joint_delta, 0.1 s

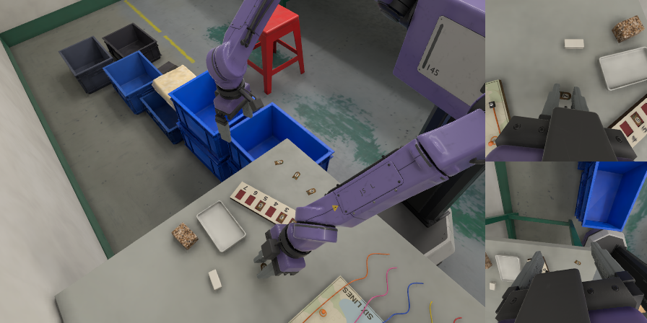R joints 134 24 19 86 -19 -67 101, 566 -276 122, 0 0 -100, -90 -44 0, 94. L joints 115 -10 10 68 -3 -17 5, 697 75 36, 50 -16 -85, -31 -95 0, 26. Torso joints 693. Camera 785 286 770, -21 -55 -81, -87 48 -10

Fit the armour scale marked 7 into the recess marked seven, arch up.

L505507538496487482464499
